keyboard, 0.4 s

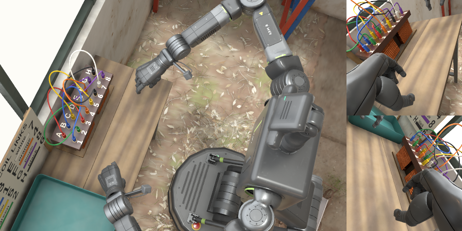R 39 1390 611, -16 98 -10, -81 -18 -55, 26, tips 15 19 124, 15 75 125, 6 43 74, -10 40 66, -21 39 60. L -46 1412 282, 13 97 22, 45 14 -88, 26, tips 15 -18 124, 15 -75 126, 6 -44 74, -10 -41 66, -21 -39 60. Base. Camera 1509, 10 94 34, 99 -10 0

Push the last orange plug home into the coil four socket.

R> d30 f18 w26 k8 e6 l7
